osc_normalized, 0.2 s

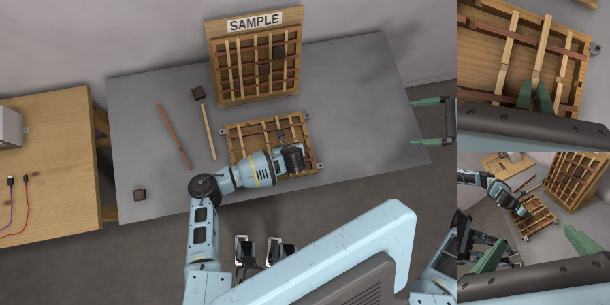R 531 -314 349, 5 82 -58, 100 -9 -3, 110. L 514 10 43, 45 -1 -89, 26 -96 14, 11. Base. Camera 231 212 1113, 22 2 -98, 7 -100 0

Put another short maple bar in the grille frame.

[0.000, 0.000, 0.000, 0.000, 0.000, 0.000, -1.00, 0.011, 0.006, -0.036, -0.007, 0.027, -0.012, 1.00, 0.000, 0.000, 0.000]
